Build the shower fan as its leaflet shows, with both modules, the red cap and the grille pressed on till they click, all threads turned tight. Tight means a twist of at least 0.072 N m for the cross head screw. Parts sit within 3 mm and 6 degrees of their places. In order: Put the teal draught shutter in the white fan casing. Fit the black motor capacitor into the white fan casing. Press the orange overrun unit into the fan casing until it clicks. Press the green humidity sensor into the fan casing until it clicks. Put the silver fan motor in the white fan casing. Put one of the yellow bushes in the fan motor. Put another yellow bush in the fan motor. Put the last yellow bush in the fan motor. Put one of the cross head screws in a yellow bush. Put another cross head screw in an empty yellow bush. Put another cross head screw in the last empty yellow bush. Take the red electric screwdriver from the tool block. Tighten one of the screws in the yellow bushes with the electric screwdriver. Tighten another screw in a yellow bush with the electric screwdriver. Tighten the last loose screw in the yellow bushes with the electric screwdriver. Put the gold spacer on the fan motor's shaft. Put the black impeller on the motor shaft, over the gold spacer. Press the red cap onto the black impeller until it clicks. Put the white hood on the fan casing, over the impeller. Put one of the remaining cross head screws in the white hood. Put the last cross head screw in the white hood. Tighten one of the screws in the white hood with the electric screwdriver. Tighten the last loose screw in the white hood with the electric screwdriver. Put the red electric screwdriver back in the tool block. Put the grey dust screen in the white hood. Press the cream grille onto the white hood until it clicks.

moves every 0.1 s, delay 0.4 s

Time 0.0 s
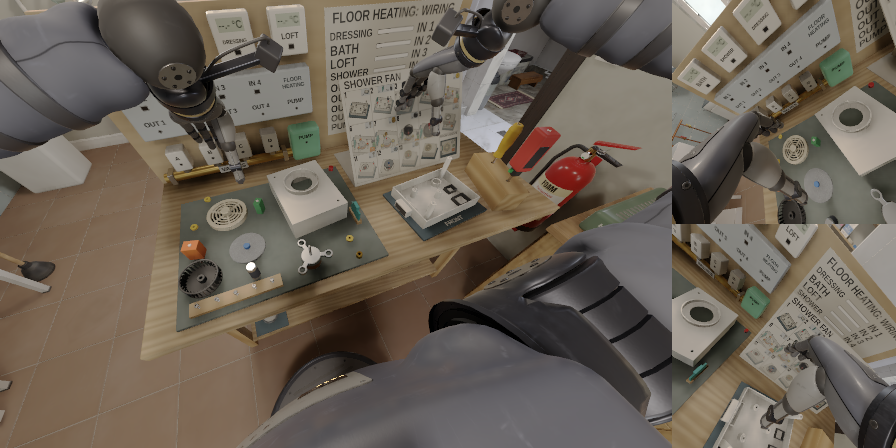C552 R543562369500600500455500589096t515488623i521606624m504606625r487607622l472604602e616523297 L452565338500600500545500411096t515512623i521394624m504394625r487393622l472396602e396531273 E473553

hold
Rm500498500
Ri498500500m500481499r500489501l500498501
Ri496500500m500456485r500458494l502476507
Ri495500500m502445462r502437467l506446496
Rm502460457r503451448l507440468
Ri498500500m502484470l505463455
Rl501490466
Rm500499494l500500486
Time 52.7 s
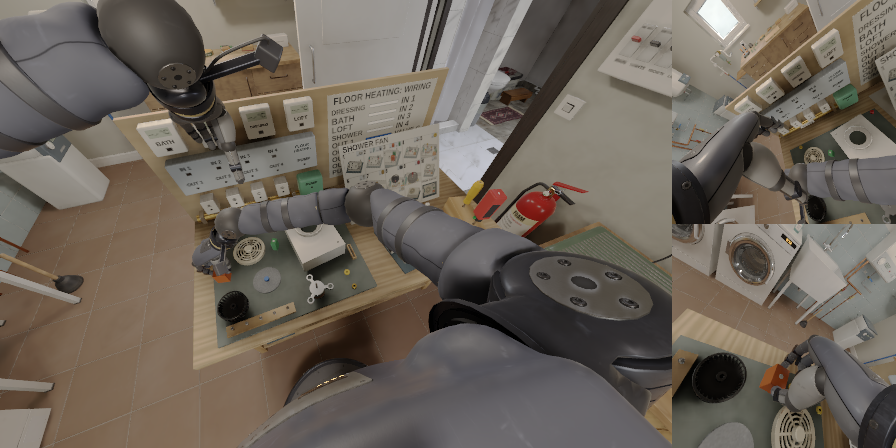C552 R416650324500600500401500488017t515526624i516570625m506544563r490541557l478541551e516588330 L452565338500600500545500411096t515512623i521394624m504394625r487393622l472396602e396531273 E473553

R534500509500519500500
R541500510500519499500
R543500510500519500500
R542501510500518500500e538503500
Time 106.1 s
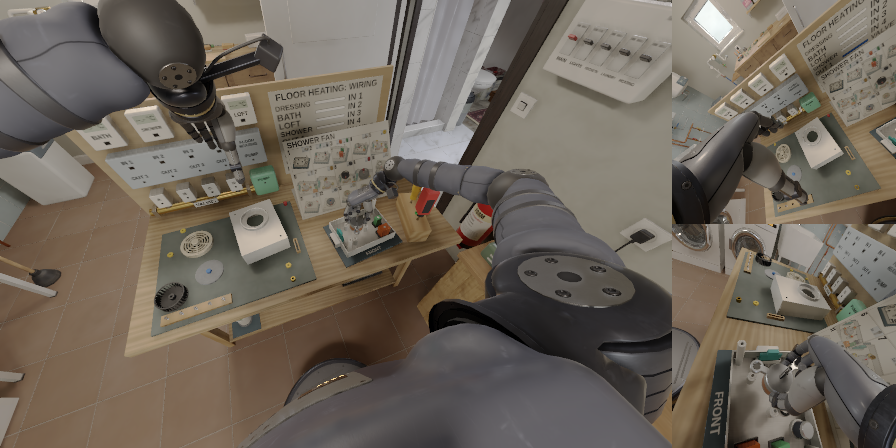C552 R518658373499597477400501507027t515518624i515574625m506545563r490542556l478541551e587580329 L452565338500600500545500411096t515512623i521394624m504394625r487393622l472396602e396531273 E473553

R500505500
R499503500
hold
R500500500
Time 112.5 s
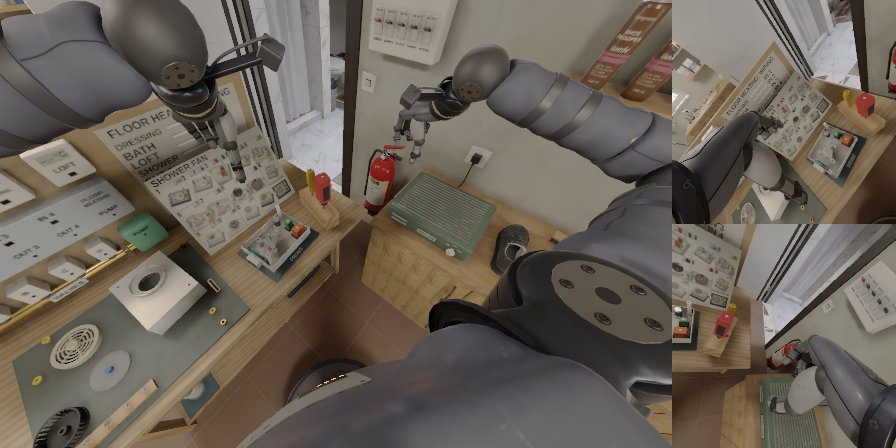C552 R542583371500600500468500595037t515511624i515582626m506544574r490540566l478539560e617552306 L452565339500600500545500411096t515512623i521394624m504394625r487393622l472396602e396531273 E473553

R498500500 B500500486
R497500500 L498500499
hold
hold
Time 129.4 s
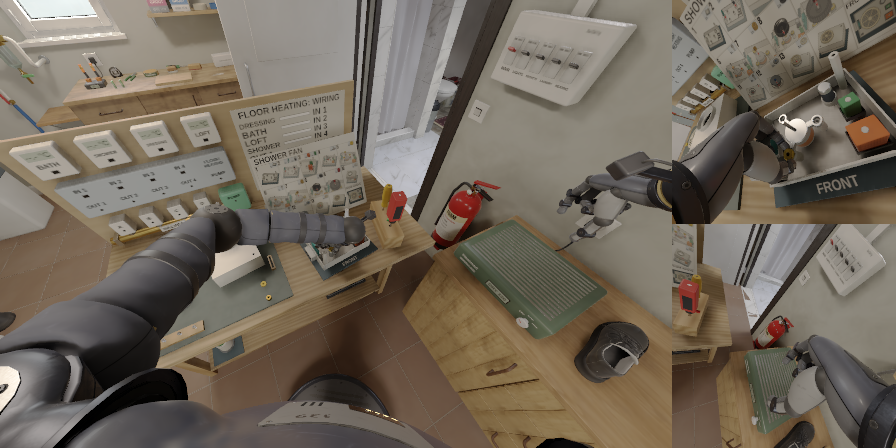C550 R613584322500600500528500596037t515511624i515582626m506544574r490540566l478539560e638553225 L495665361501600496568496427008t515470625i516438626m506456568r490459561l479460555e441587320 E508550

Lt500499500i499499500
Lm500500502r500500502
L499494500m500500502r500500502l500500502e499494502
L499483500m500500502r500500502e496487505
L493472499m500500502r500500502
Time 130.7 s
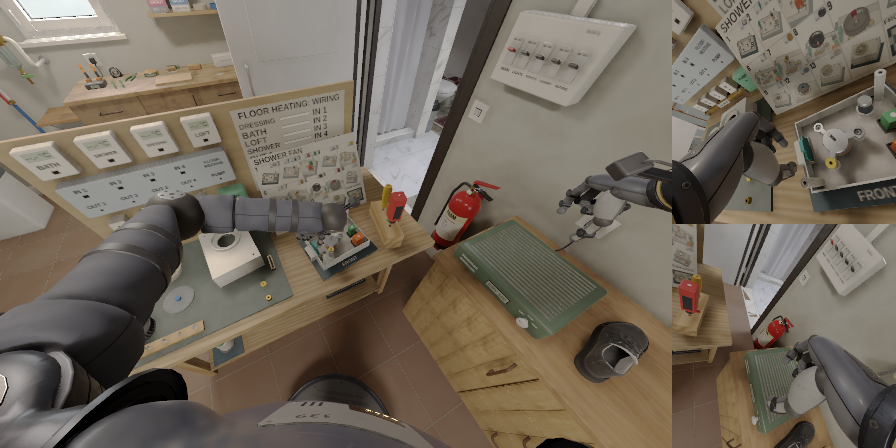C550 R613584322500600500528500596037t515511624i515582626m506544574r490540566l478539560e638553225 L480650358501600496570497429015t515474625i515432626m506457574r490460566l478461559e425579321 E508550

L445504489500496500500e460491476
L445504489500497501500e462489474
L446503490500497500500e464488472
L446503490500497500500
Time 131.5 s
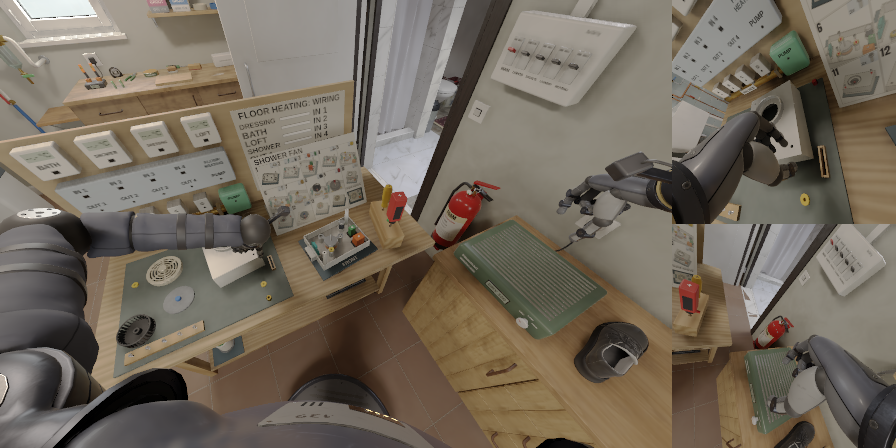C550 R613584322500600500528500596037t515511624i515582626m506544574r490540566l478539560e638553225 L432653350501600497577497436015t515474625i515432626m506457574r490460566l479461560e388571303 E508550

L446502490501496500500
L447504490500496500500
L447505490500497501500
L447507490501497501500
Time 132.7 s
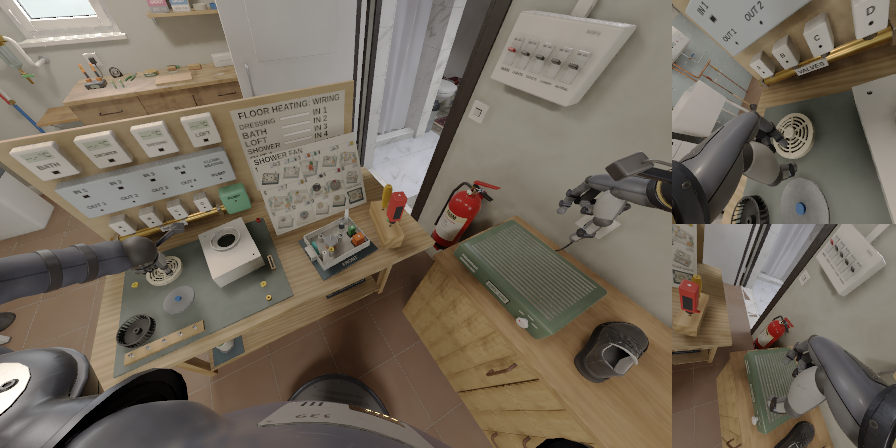C550 R613584322500600500528500596037t515511624i515582626m506544574r490540566l478539560e638553225 L362660337500600499586499449015t515474625i515432626m506457574r490460566l479461560e365560267 E508550

L469505494500498501500
L482503497
L492501499
L499499500500499500500
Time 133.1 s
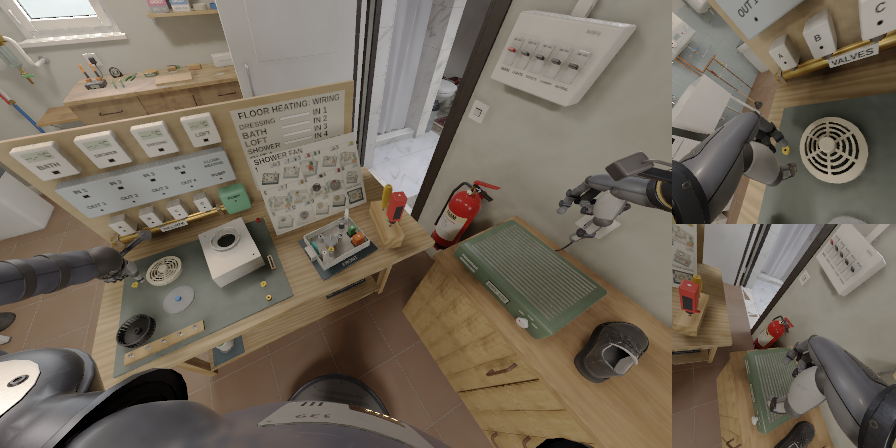C550 R613584322500600500528500596037t515511624i515582626m506544574r490540566l478539560e638553225 L340664333500600500588500453015t515474625i515432626m506457574r490460566l479461560e364559264 E508550

L500499500
hold
hold
hold
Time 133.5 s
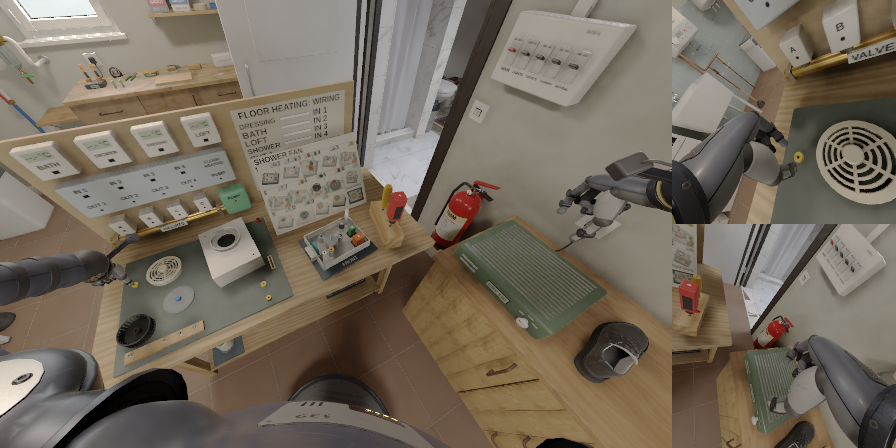C550 R613584322500600500528500596037t515511624i515582626m506544574r490540566l478539560e638553225 L333665332499600500589500454015t515474625i515432626m506457574r490460566l479461560e364560264 E508550

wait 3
L500508500
L500516501
L500519501501501501500
L500517500
L500514500500500500500
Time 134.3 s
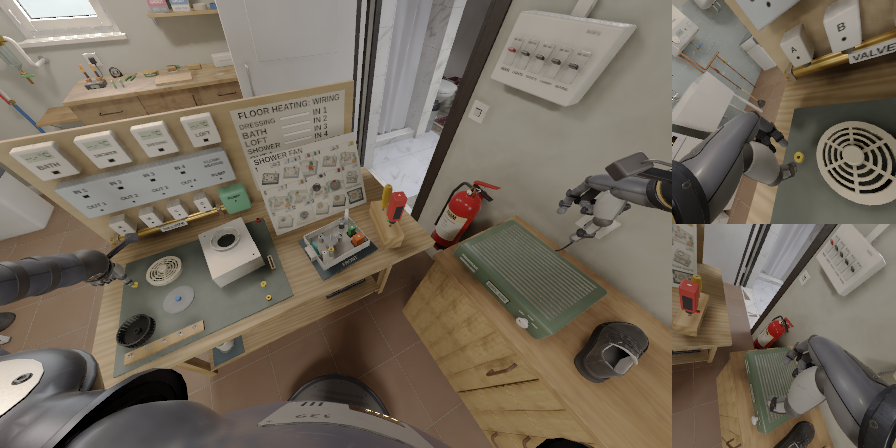C550 R613584322500600500528500596037t515511624i515582626m506544574r490540566l478539560e638553225 L333665332499600500589500455015t515474625i515432626m506457574r490460566l479461560e364560264 E508550

L500510500
hold
hold
hold
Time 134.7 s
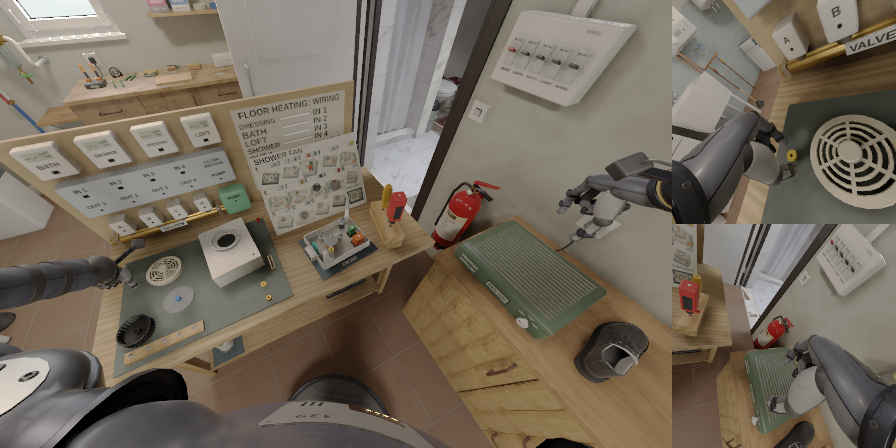C550 R613584321500600500528500596037t515511624i515582626m506544574r490540566l478539560e638553225 L333672332499600500589501454015t515474625i515432626m506457574r490460566l479461560e366564268 E508550

hold
Lt500501500
L500500500t500494500i500506500
hold
Lt500494500i500506500
Lt500494500i501506500
Lt500497499i500502499
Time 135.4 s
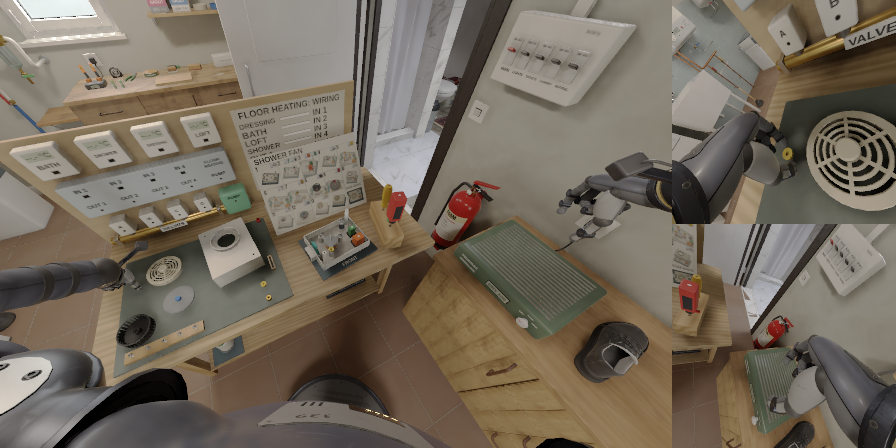C550 R613584322500600500528500596037t515511624i515582626m506544574r490540566l478539560e638553225 L333675333499600500589501454014t515474625i515432626m506457574r490460566l479461560e366566270 E508550

Lt501494498i501505498m500500499r500500499l500500499
L499501500m500500497r500500497l500500497
Lt500493499i501507499
Li501506499m500500497r500500497l500500497
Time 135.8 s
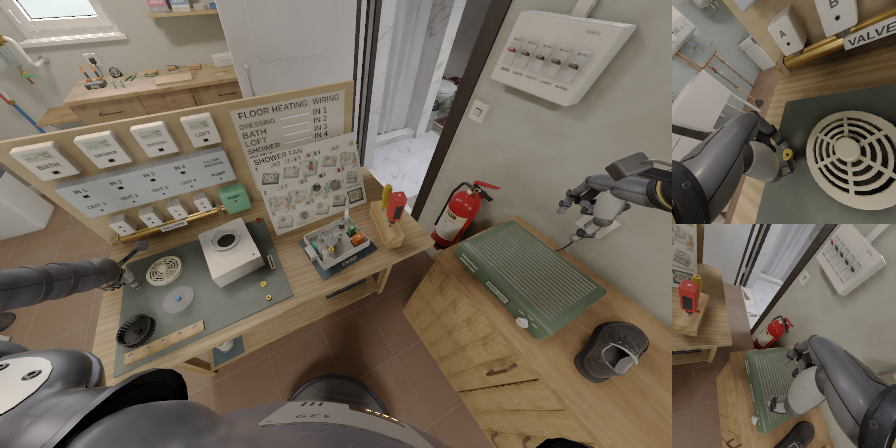C550 R613584322500600500528500596037t515511624i515582626m506544574r490540566l478539560e638553225 L333675333499600500589501454007t515469625i515438626m506457574r490460566l479461560e366566270 E508550

hold
Lt500494498m500500497r500499498
L500499500
L500496500
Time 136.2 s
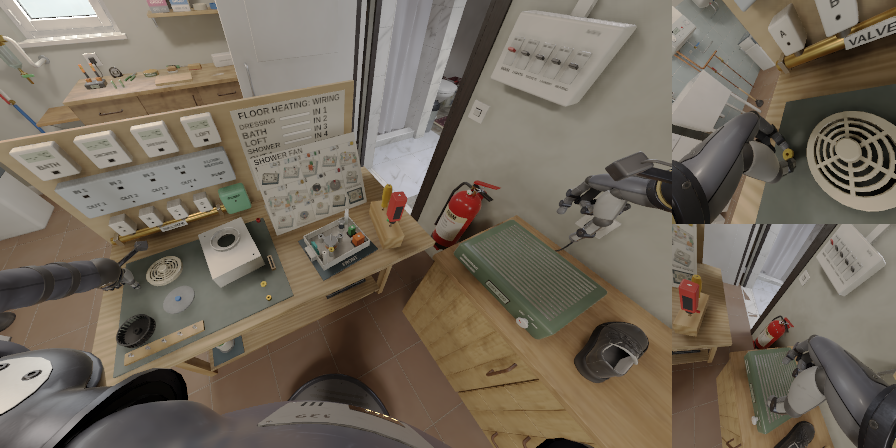C550 R613584322500600500528500596037t515511624i515582626m506544574r490540566l478539560e638553225 L333675333499600500589501454006t515468625i516439626m507456572r490460563l479460557e366566270 E508550

L501490500
L504482501
L513479504500502500500
L524482507500505500500
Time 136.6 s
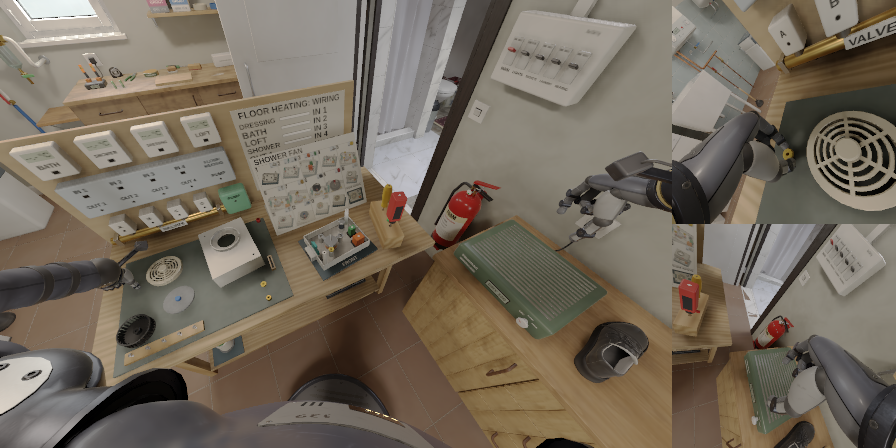C550 R613584322500600500528500596037t515511624i515582626m506544574r490540566l478539560e638553225 L333674333499600500589501454006t515468625i516439626m507456569r490459561l479460556e366566269 E508550

L535486510500508500500
L544488513500509500500
L548489515500509500500
L549489515500510500500
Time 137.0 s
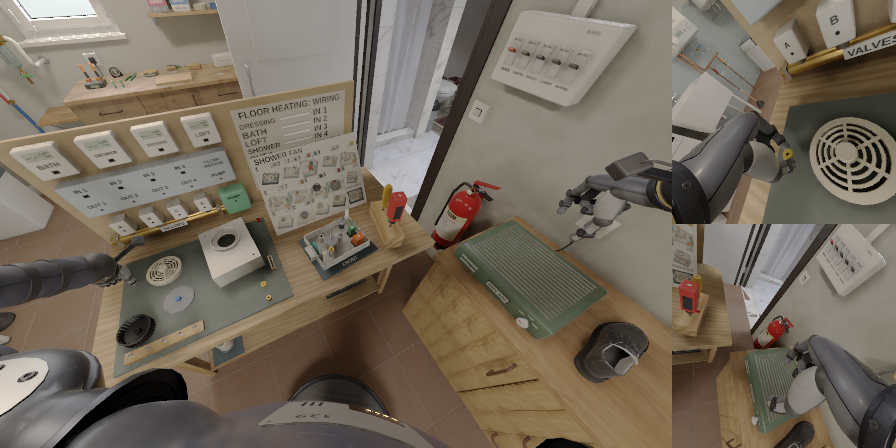C550 R613584322500600500528500596037t515511624i515582626m506544574r490540566l478539560e638553225 L336668333499600500588501453006t515468625i516439626m507456568r490459561l479460556e365562266 E508550

L550489515500510499500
L549489514500510499500
L549490514500510500500
L549490515500510500500
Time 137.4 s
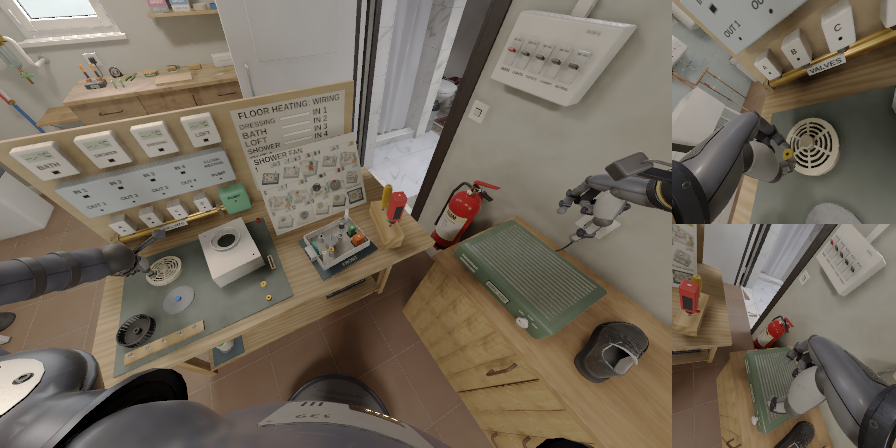C550 R613584322500600500528500596037t515511624i515582626m506544574r490540566l478539560e638553225 L353662338499600501582502443006t515468625i516439626m507456568r490459561l479460556e364560265 E508550

L549490515500509500500e506504518
L550490515500509499500
L550491515500509499500
L550494514499509500500
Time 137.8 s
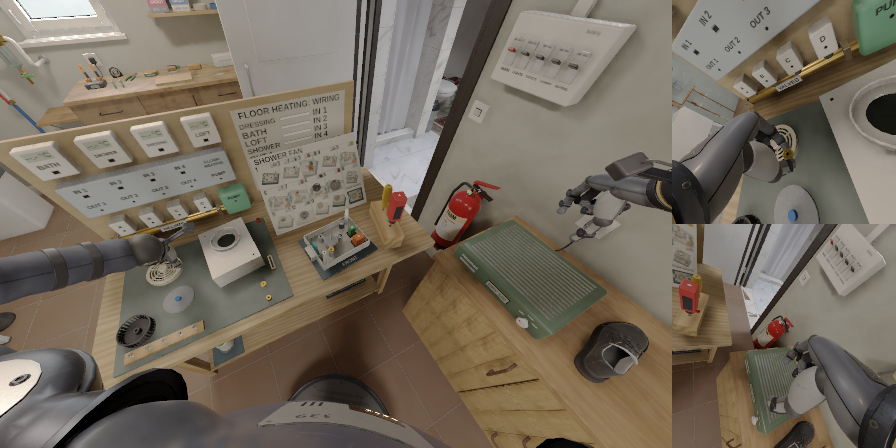C550 R613584322500600500528500596037t515511624i515582626m506544574r490540566l478539560e638553225 L375658345499600501572502431006t515468625i516439626m507456568r490459561l479460556e365562268 E508550

L550496514500510500500
L550497515500511500500
L550499514500511500500
L551499515500510500500t501494499l500499499e520510529
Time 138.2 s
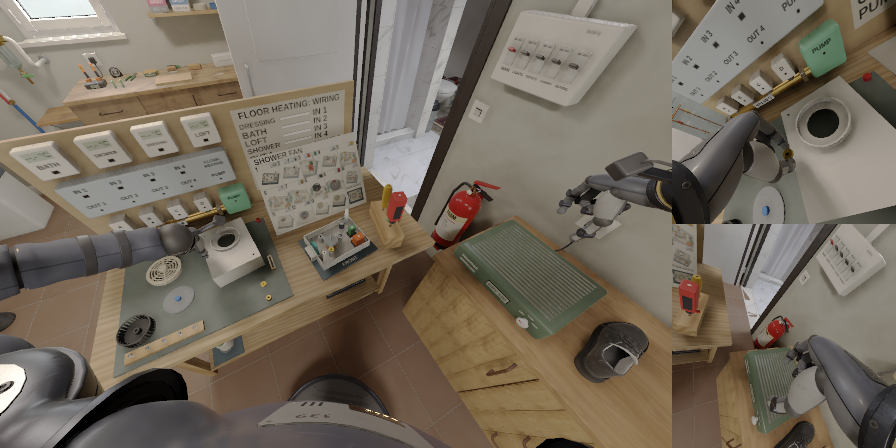C550 R613584322500600500528500596037t515511624i515582626m506544574r490540566l478539560e638553225 L396653351499600501562501422006t515468625i516439626m507456568r490459561l479460556e368564276 E508550

L550500515500510500500e522509529
L550500515500510499500e524509528
L550500514500510499500e526509527
L550500514500510500500
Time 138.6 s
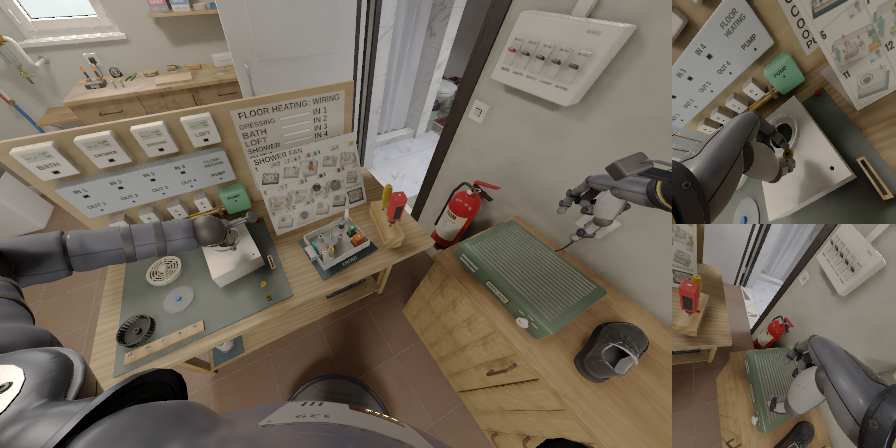C550 R613584322500600500528500596037t515511624i515582626m506544574r490540566l478539560e638553225 L418652357499600501549501413006t515468625i516439626m507456568r490459561l479460556e375569287 E508550

L550500515500510500500
L550500515500510500500
L550499515501510500500e533507523
L550499515501510500500e534504522
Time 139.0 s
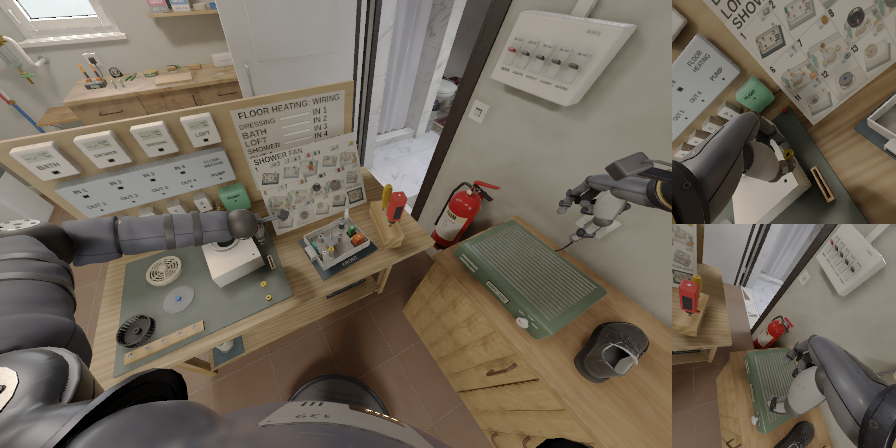C550 R613584322500600500528500596037t515511624i515582626m506544574r490540566l478539560e638553225 L440652363500600501535501407006t515468625i516439626m507456568r490459561l478459555e385573299 E508550

L549499514500510499500e534503520
L546500513500509499500e534504517
L538500511501507500500e529503513
L529499508501506500500
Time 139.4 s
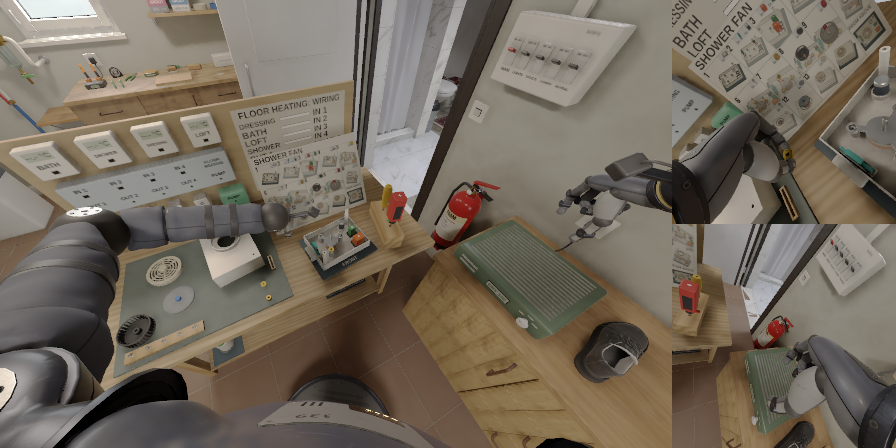C550 R613584322500600500528500596037t515511624i515582626m506544574r490540566l478539560e638553225 L462652370499600501521501402006t515468625i516439626m507456568r490459561l478459555e399577310 E508550

L517499505
hold
L501500500
hold
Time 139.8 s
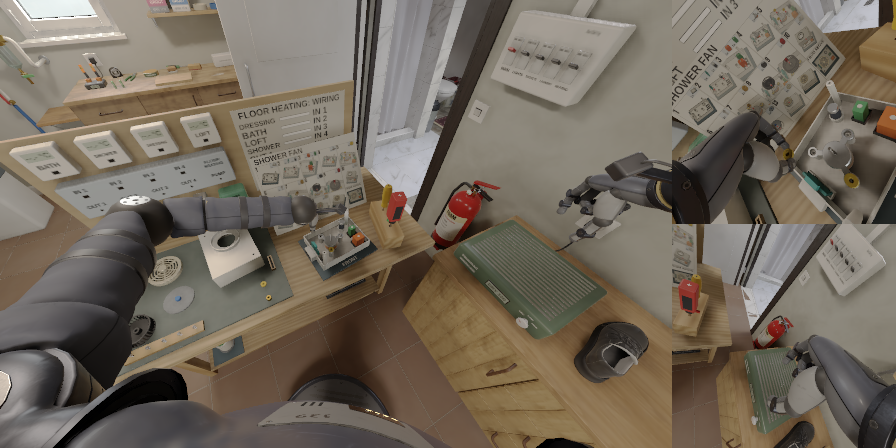C550 R613584322500600500528500596037t515511624i515582626m506544574r490540566l478539560e638553225 L481652376500600501508501400006t515468625i516439626m507456568r490459561l478459555e413578317 E508550

hold
hold
hold
hold
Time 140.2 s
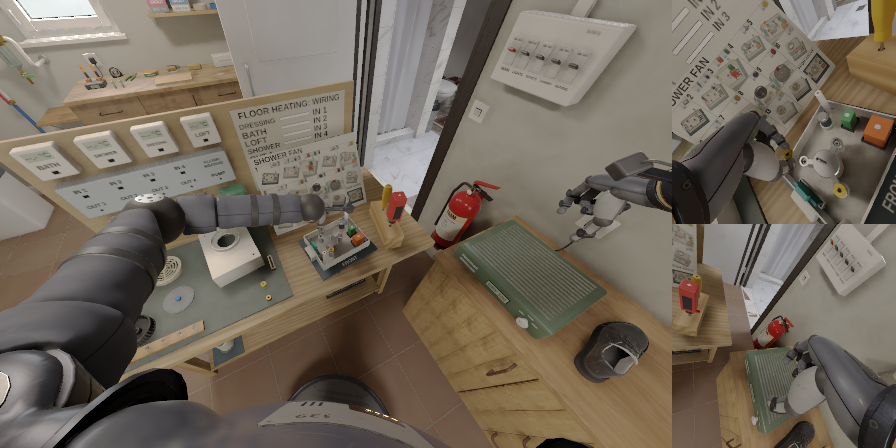C550 R613584322500600500528500596037t515511624i515582626m506544574r490540566l478539560e638553225 L486652377500600501505501400006t515468625i516439626m507456568r490459561l478459555e417579319 E508550

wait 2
L500508499
L500517498500500501500
L500522498
L499522500
L499518500
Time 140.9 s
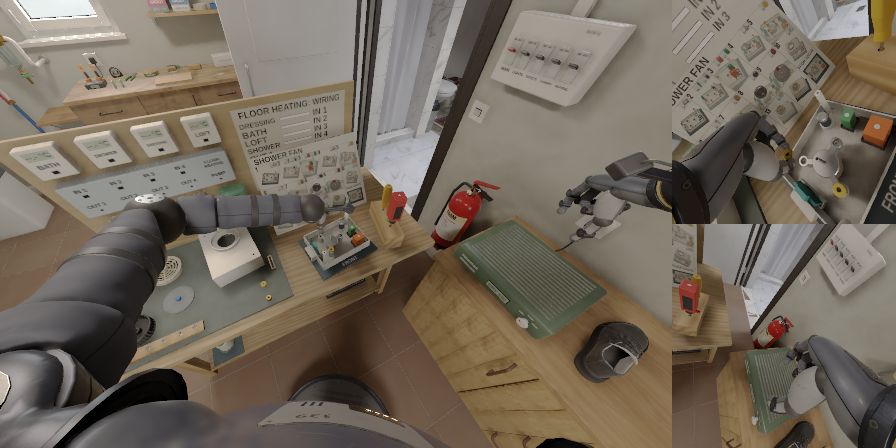C550 R613584322500600500528500596037t515511624i515582626m506544574r490540566l478539560e638553225 L486652377500600502505502400006t515468625i516439626m507456568r490459561l478459555e417579318 E508550

L500512500
L500508500
L500507500
L500506500
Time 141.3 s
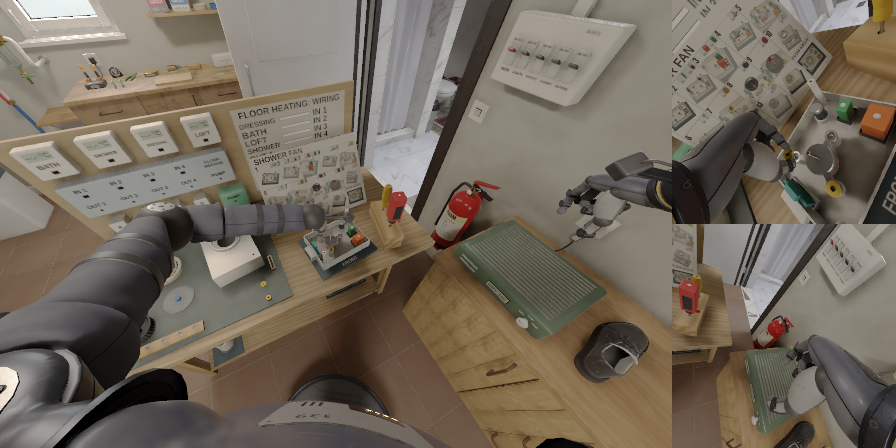C550 R613584322500600500528500596037t515511624i515582626m506544574r490540566l478539560e638553225 L486661376499600501505501400006t515468625i516439626m507456568r490459561l478459555e419583317 E508550

L500504500
hold
hold
Lt501496499i500505499
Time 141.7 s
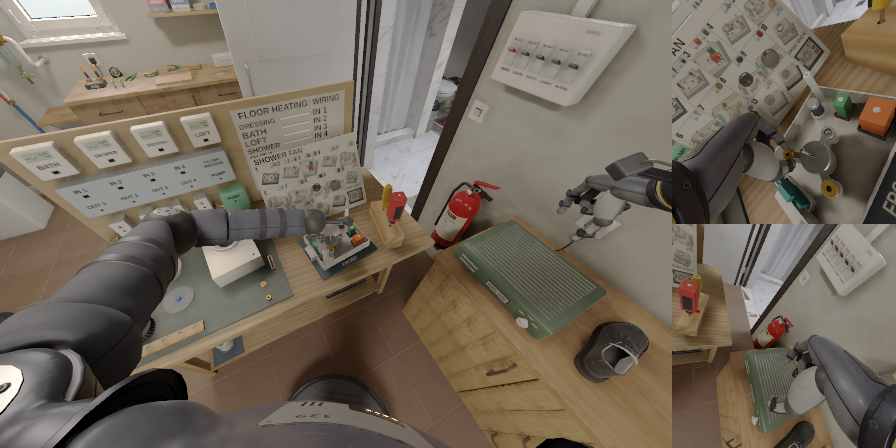C550 R613584322500600500528500596037t515511624i515582626m506544574r490540566l478539560e638553225 L486665376499600501505501400006t515468625i516439626m507456568r490459561l478459555e420586317 E508550

Lt500499500i500502500
Lt500501500i500499500
Lt500502500i500498500
Lt500503500i500497500
Lt500504500i500496500
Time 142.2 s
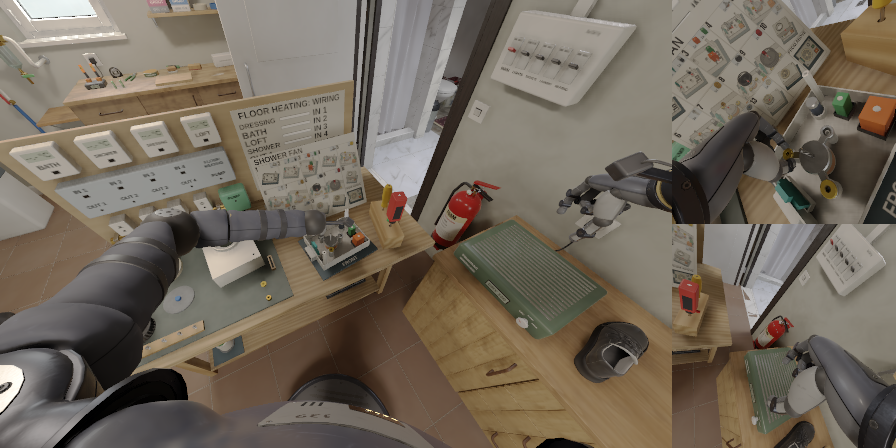C550 R613584322500600500528500596037t515511624i515582626m506544574r490540566l478539560e638553225 L486665377499600502505502400006t515468625i515438626m507456568r490459561l478459555e421586317 E508550

Lt500504499i500495499m500500502r500500502l500500502
Li499497499m500501503l501501503
Lt500501500i499499500m500500505l501502503
Lm500500502r500500502l500501503
L500498500t500499500i500501500m500500502
L499490499m500500502r500500502e496492502
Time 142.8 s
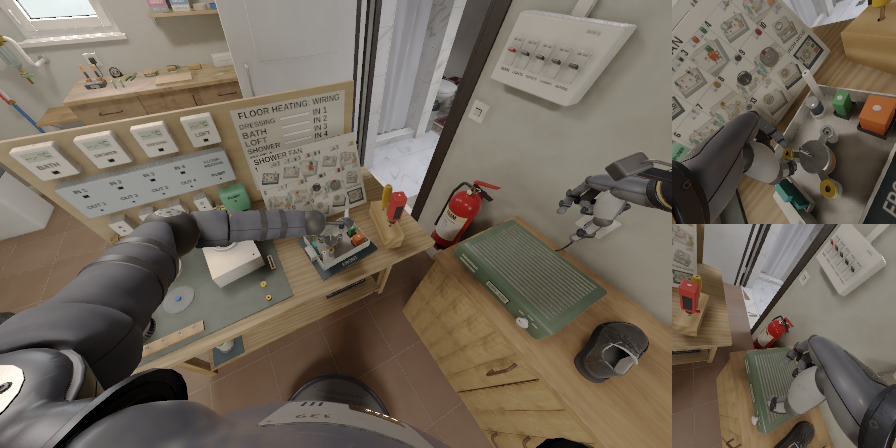C550 R613584322500600500528500596037t515511624i515582626m506544574r490540566l478539560e638553225 L486666376499600501505501400013t515473625i516434626m507456569r490459561l478460555e421586317 E508550

L496481497t500501500i500500499r500500502e490487502
L488477489t500501500e480487498
L479479480e470487493
L470490473
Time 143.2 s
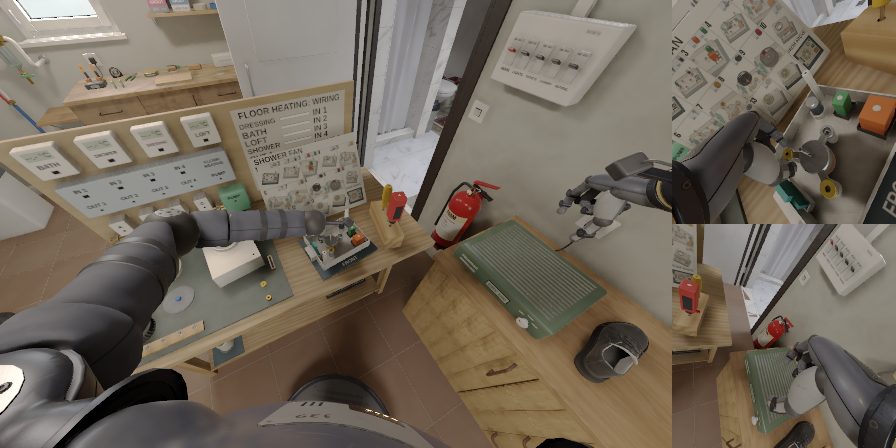C550 R613584322500600500528500596037t515511624i515582626m506544574r490540566l478539560e638553225 L486665376499600501505501400014t515474625i515432626m507457573r490459564l478461559e421586317 E508550

L465502469
L464509467499501500500
L464510466
L464509466e467495476
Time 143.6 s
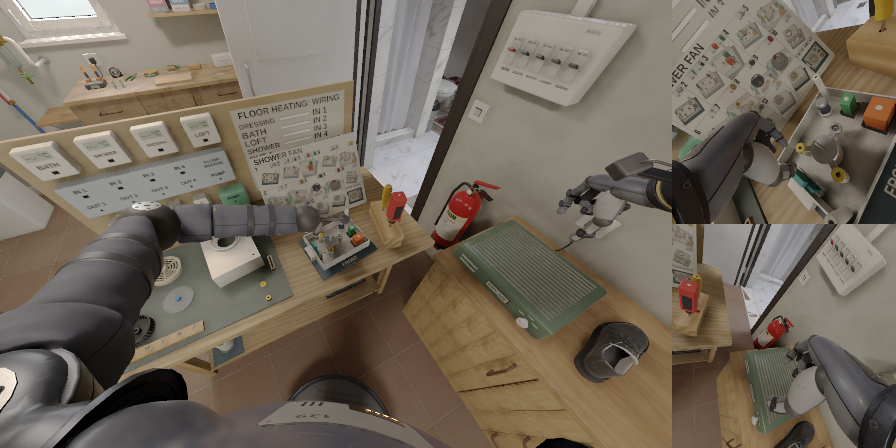C550 R613584322500600500528500596037t515511624i515582626m506544574r490540566l478539560e638553225 L481657372499600502505502400015t515474625i515433625m507457574r490459566l478461559e412581316 E508550

L464509466e469493475
L465508467
L465509467
L467509469499500499500
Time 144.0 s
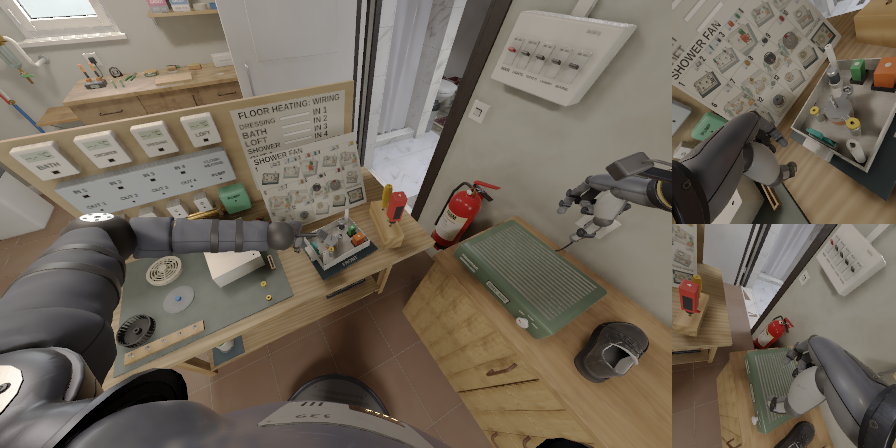C550 R613584322500600500528500596037t515511624i515582626m506544574r490540566l478539560e638553225 L466659358499600502504502400015t515474625i515432625m507457574r490459566l478461559e396580306 E508550

L470508472
L477505478
L484504485
L492502493
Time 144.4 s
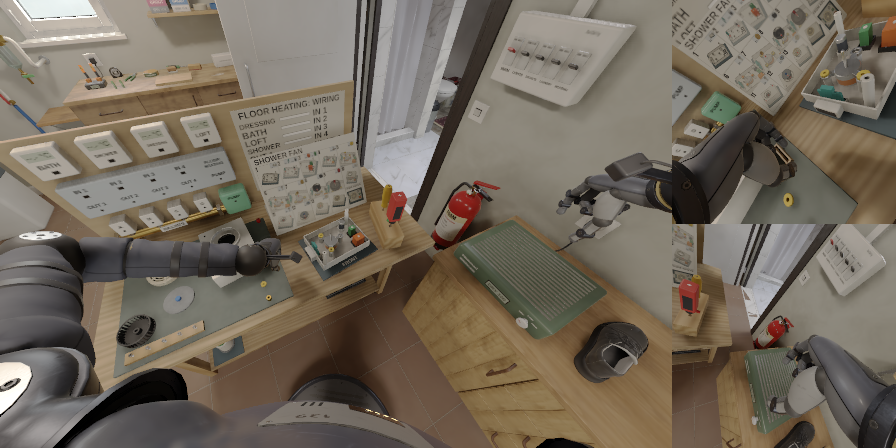C550 R613584322500600500528500596037t515511624i515582626m506544574r490540566l478539560e638553225 L450663344499600501504501400015t515474625i515432625m507457574r490459566l478461559e383578295 E508550

L497501498
L500500500
hold
hold
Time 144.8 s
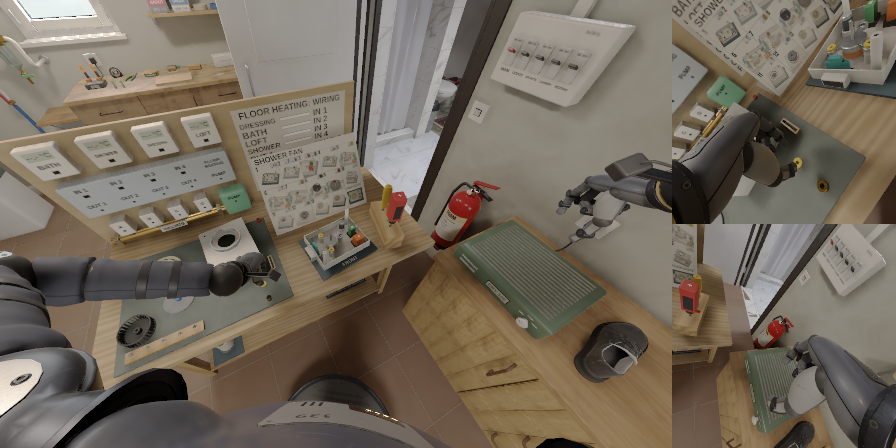C550 R613584322500600500528500596037t515511624i515582626m506544574r490540566l478539560e638553225 L440665334500600501504501400015t515474625i515432625m507457574r490459566l478461559e376575285 E508550

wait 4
L500508499
L500516499
L501518499e507508507
L500517500
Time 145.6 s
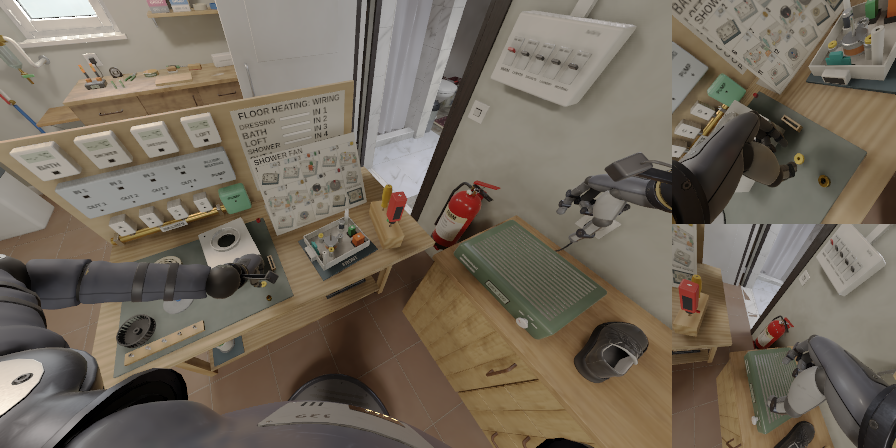C550 R613584322500600500528500596037t515511624i515582626m506544574r490540566l478539560e638553225 L439665333500600501504501400015t515474625i515432625m507457574r490459566l478461559e375575285 E508550

L500513500
L500510499
L500505500
hold
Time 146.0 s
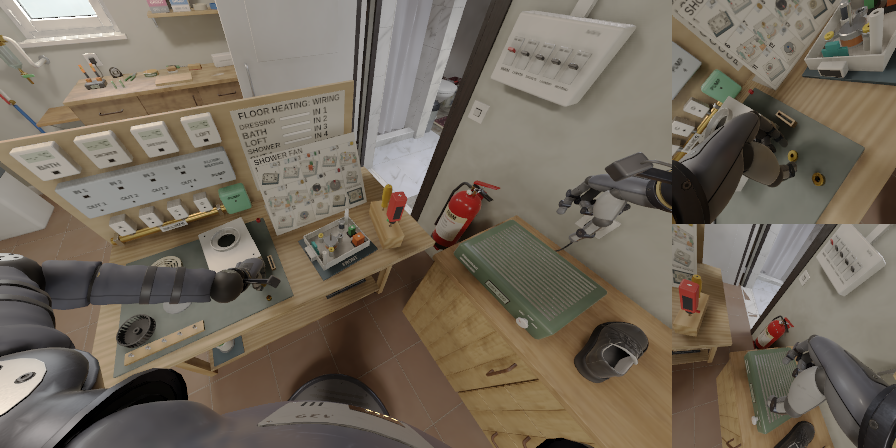C550 R613584322500600500528500596037t515511624i515582626m506544574r490540566l478539560e638553225 L440671333500600501504501400015t515474625i515432625m507457574r490459566l478461559e377577286 E508550

hold
hold
hold
Lt500495500i500503500
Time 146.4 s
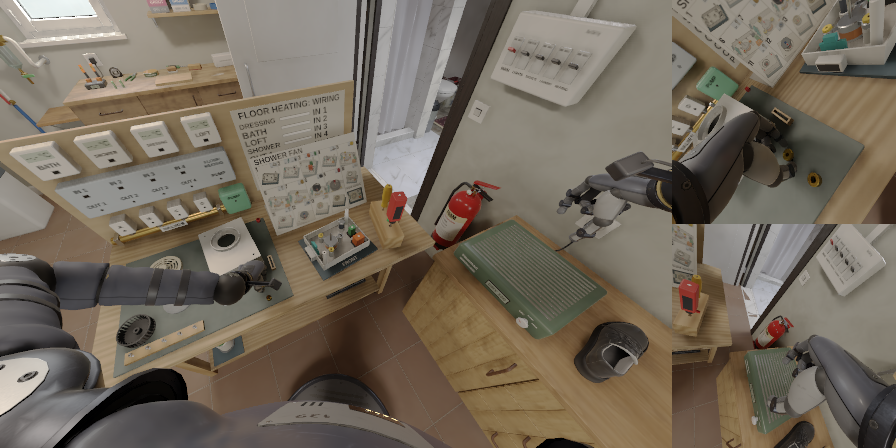C550 R613584322500600500528500596037t515511624i515582626m506544574r490540566l478539560e638553225 L440675333500600501504501400015t515474624i515432625m507457574r490459566l478461559e378579287 E508550

L500500500
Lt500494500i500504501
Lt500495500i500504501
Lt500495500i500505500
Lt500497500i500505500
Lt501496498i501506498m499500499r500500499l501500499
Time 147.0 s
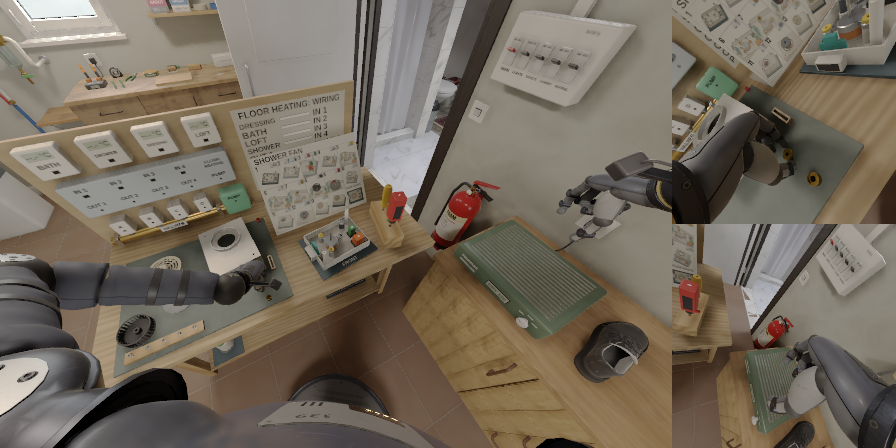C550 R613584322500600500528500596037t515511624i515582626m506544574r490540566l478539560e638553225 L440675333500600500504500400010t515471625i515435625m507457574r490459566l478461559e378579287 E508550

Li501506498m500500497r500500497l501500498
Lt500493498i501508498l501500497
Lm500500497r500500497
Lm500500497l500499498
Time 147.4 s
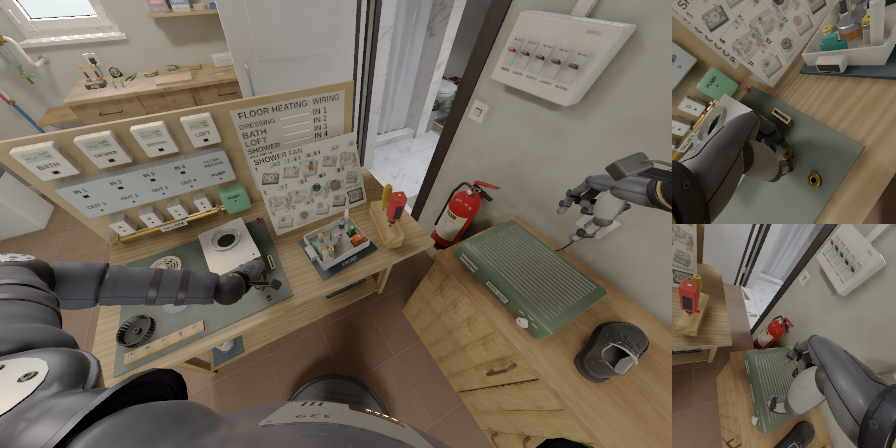C550 R613584322500600500528500596037t515511624i515582626m506544574r490540566l478539560e638553225 L440674333500600501504501400006t515468625i515437627m507457574r490459566l478461559e378579287 E508550

hold
hold
L500498500t501493499m500500499r499499499l500500499
L500494500
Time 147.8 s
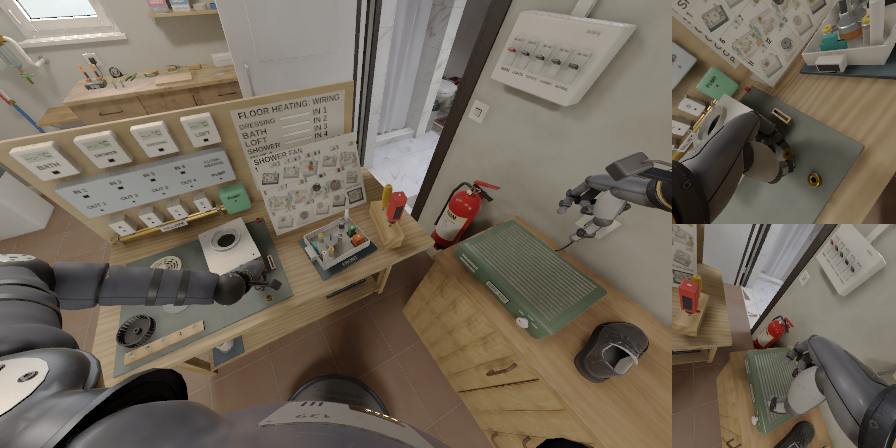C550 R613584322500600500528500596037t515511624i515582626m506544574r490540566l478539560e638553225 L440675333500600501504501400006t515468624i515439626m507457571r491459562l479461556e378579287 E508550

L504488503
L510484507
L521484515
L532485523
L538486527e526505530
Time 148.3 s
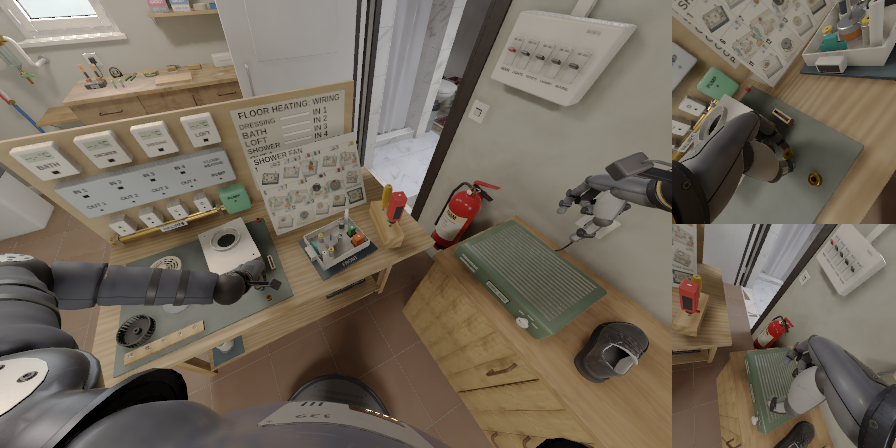C550 R613584322500600500528500596037t515511624i515582626m506544574r490540566l478539560e638553225 L440673333500600501504501400006t515468625i515439626m507456569r490459561l479460555e378579287 E508550

L540485528500500501500
L540484528
L540485527
L540485527
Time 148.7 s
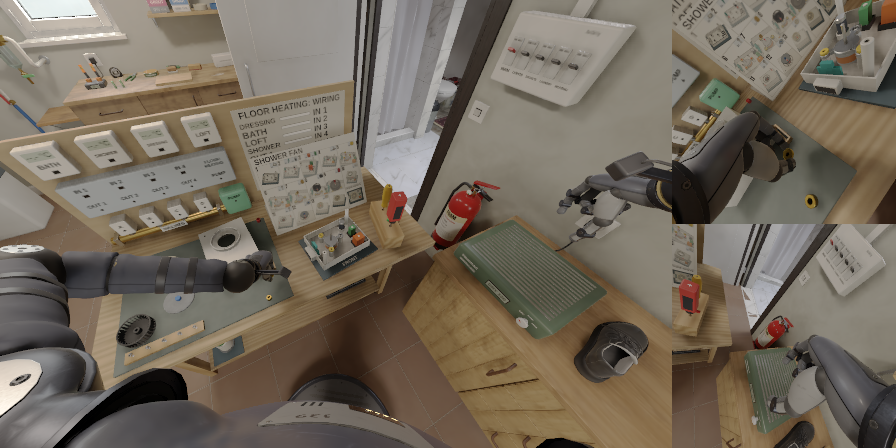C550 R613584322500600500528500596037t515511624i515582626m506544574r490540566l478539560e638553226 L448667339500600501504501400006t515468625i515439626m507456569r490459561l479460555e382579292 E508550

L540484527e534498526
L540484528
L540485528
L540486528
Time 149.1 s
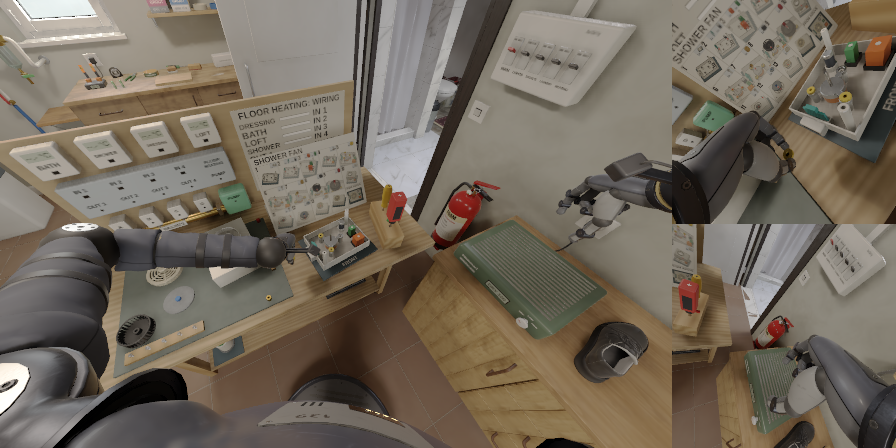C550 R613584322500600500528500596037t515511624i515582626m506544574r490540566l478539560e638553225 L466661351499600501504501400006t515468625i515439626m507456569r490459561l479460555e395581305 E508550

L539487528
L538492526e540499514
L535498524e539499511
L526503518e531501507
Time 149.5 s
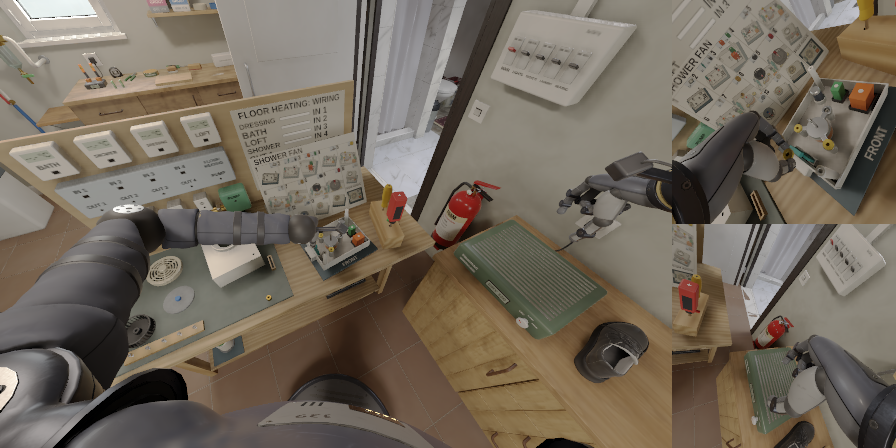C550 R613584321500600500528500596037t515511624i515582626m506544574r490540566l478539560e638553225 L483654363499600500504500400006t515468625i515439626m507456569r490459561l479460555e410581315 E508550

L516504512
L507502505
L502500501
hold
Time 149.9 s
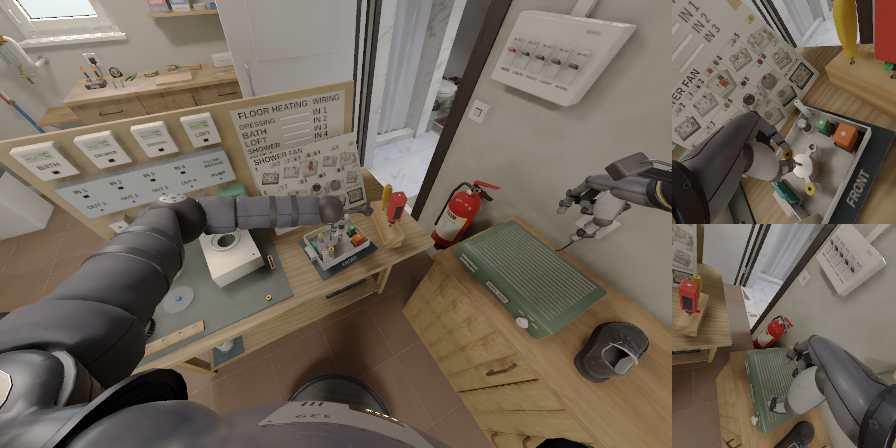C550 R613584322500600500528500596037t515511624i515582626m506544574r490540566l478539560e638553225 L500651374499600500504500400006t515468625i515439626m507456569r490459561l479460555e428581321 E508550

hold
hold
hold
hold
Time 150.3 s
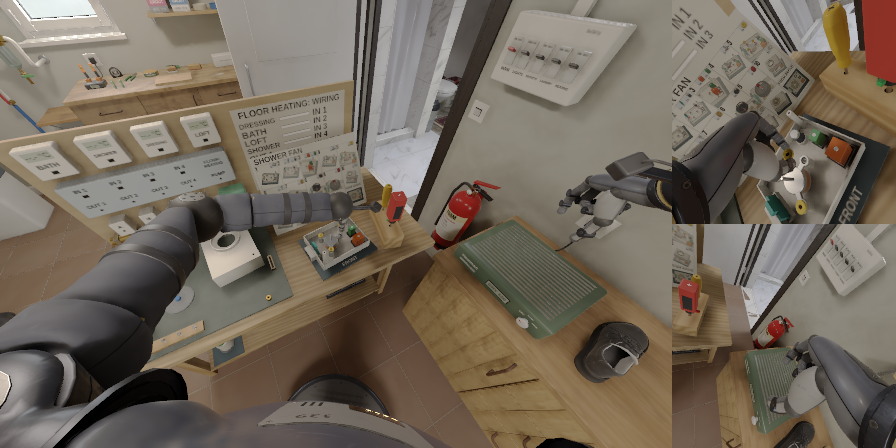C550 R613584322500600500528500596037t515511624i515582626m506544574r490540566l478539560e638553225 L504652378499600500504500400006t515468625i515439626m507456569r490459561l479460555e433581322 E508550

hold
hold
L500508499500500499500
L500517499500500498500
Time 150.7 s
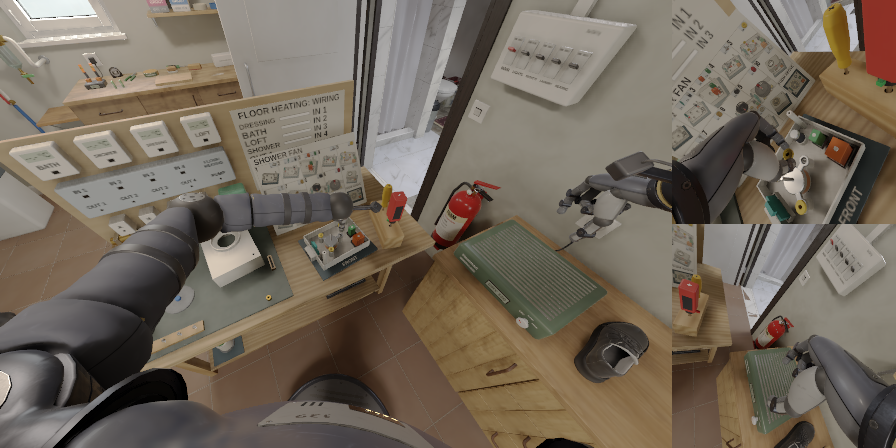C550 R613584322500600500528500596037t515511624i515582626m506544574r490540566l478539560e638553225 L504652377499600501504501400006t515468625i515439626m507456569r490459561l479460555e433581322 E508550

L500522499
L500522500
L500518499
L500512499
L500508500
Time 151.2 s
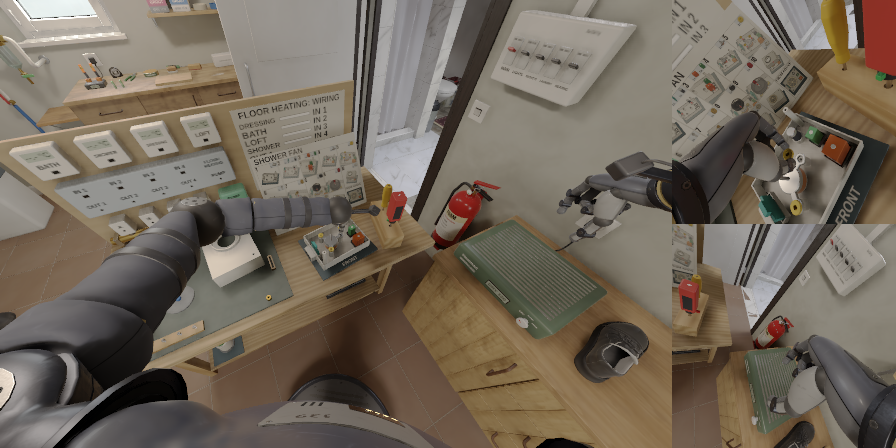C550 R613584322500600500528500596037t515511624i515582626m506544574r490540566l478539560e638553225 L504656377501600501504500400006t515468625i515439626m507456569r490459561l479460555e433583321 E508550

L500507500
L500505500
L500504500
Le501498501
